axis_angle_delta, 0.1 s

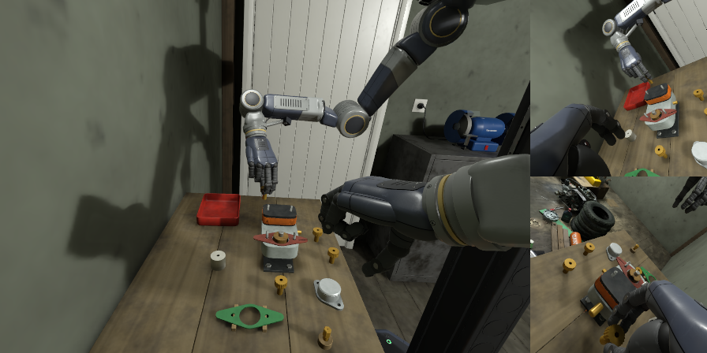R 490 -132 119, 0 0 -100, -30 96 0, 17, tips 15 31 124, 24 63 125, 6 64 124, -10 43 56, -22 41 51. L 397 245 222, 16 -27 -95, -47 82 -31, 55, tips 15 -12 124, 24 -82 125, 6 -82 126, -10 -40 66, -21 -39 60. Base. Camera 534 518 430, -6 -92 -39, -100 4 6

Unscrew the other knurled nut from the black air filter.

right position: 0.1 -1.6 -3.8; rotation: -0.01 -0.05 -1.00 9.0; gripper: 0.2; thumb: 0.2 1.7 -0.5; index: -0.1 -0.9 -0.3; middle: 0.0 -0.6 -0.2; ring: 0.0 0.0 0.0; little: 0.0 0.0 0.0
left position: 0.0 0.0 0.0; gripper: 5.5; index: 0.0 0.0 0.0; middle: 0.0 0.0 0.0; ring: 0.0 -0.1 0.0; little: 0.0 0.0 0.0
base: 0.0 0.0 0.0
